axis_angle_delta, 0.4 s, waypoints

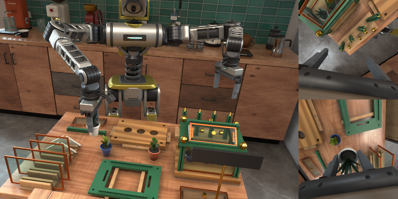R 548 -183 194, 1 1 -100, 97 -24 0, 52. L 421 390 280, 0 0 -100, -94 -34 0, 110. Base. Camera 1379 -76 735, -88 12 -46, 11 99 5

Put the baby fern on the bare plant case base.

right position: -8.4 13.4 -2.5; rotation: 0.01 0.98 0.21 0.1; gripper: 5.0
left position: 0.0 0.0 0.0
base: 0.0 0.0 0.0
